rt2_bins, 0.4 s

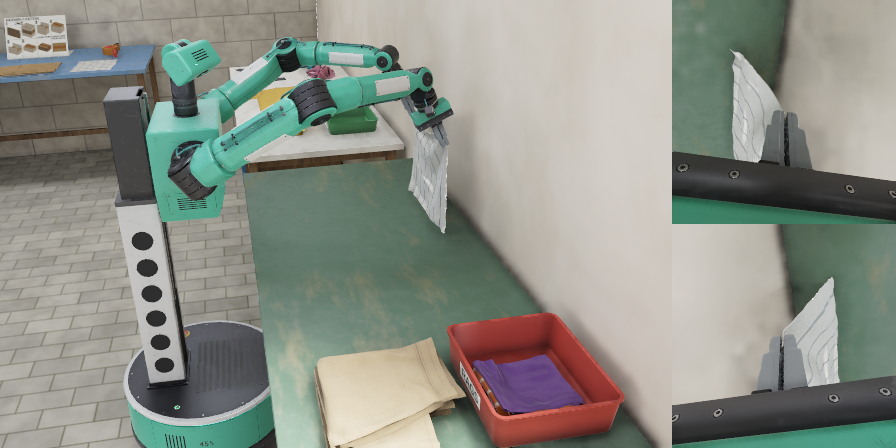R 807 -174 319, 42 -1 -91, -91 -1 -42, 2. L 806 186 304, 41 -13 -90, 91 1 42, 2. Base. Camera 222 -1931 968, 13 89 -45, 99 -16 -3

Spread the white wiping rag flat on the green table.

0 94 128 97 129 123 128 255 95 127 97 128 123 128 255 128 128 128
